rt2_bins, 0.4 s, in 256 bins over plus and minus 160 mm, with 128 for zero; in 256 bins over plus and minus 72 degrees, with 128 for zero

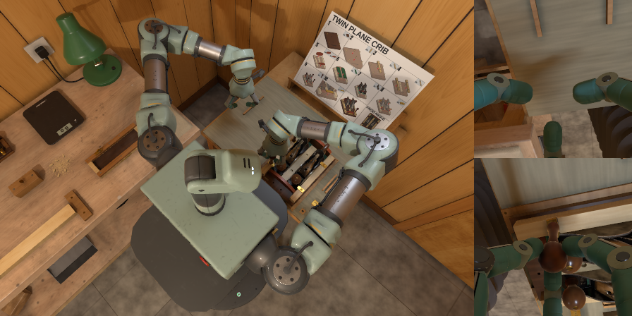R 358 55 116, 0 0 -100, 75 -66 -1, 21, tips 0 -19 146, 17 9 146, -16 9 146. L 427 287 150, 0 0 -100, 34 -94 0, 40, tips 0 28 133, 24 -14 132, -24 -14 133. Base. Camera -53 -159 1153, 28 27 -92, 70 -72 0

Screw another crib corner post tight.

0 128 128 129 128 128 44 243 128 128 128 128 128 128 128 128 128 128 128 128 128 128 128 183 128 128 128 128 128 128 128 128 128 128 128 128
